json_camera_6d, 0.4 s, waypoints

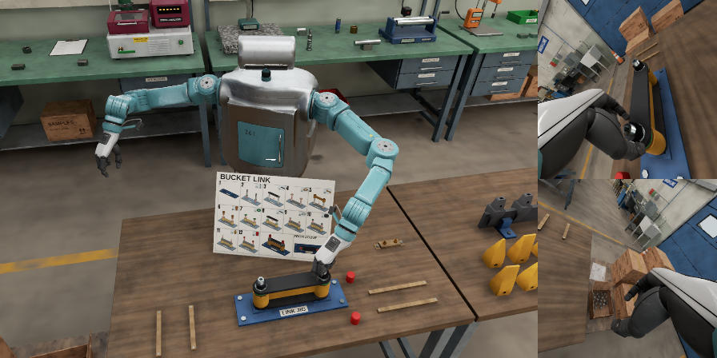R -555 -33 1392, -2 78 62, -44 55 -71, 26, tips 15 19 124, 15 75 125, 6 44 74. L 170 287 1224, -1 79 62, 71 -42 56, 33, tips 15 -14 125, 15 -80 125, 6 -44 74. Base. Camera 1118, 2 -79 -62
{"right": {"position": [-0.555, -0.033, 1.392], "rotation": [0.898, 0.283, -0.336, -0.439, 0.551, -0.709], "gripper": 0.026, "thumb": [0.015, 0.019, 0.124], "index": [0.015, 0.075, 0.125], "middle": [0.006, 0.044, 0.074]}, "left": {"position": [0.170, 0.287, 1.224], "rotation": [-0.703, -0.446, 0.554, 0.712, -0.424, 0.560], "gripper": 0.033, "thumb": [0.015, -0.014, 0.125], "index": [0.015, -0.080, 0.125], "middle": [0.006, -0.044, 0.074]}, "base": [0.000, 0.000, 0.000]}

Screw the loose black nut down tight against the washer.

{"right": {"position": [-0.555, -0.033, 1.393], "rotation": [0.895, 0.288, -0.341, -0.446, 0.546, -0.709], "gripper": 0.026, "thumb": [0.015, 0.019, 0.124], "index": [0.015, 0.075, 0.125], "middle": [0.006, 0.044, 0.073]}, "left": {"position": [0.171, 0.291, 1.225], "rotation": [-0.718, -0.437, 0.542, 0.696, -0.433, 0.573], "gripper": 0.029, "thumb": [0.015, -0.018, 0.125], "index": [0.015, -0.076, 0.125], "middle": [0.006, -0.044, 0.074]}, "base": [0.000, 0.000, 0.000]}
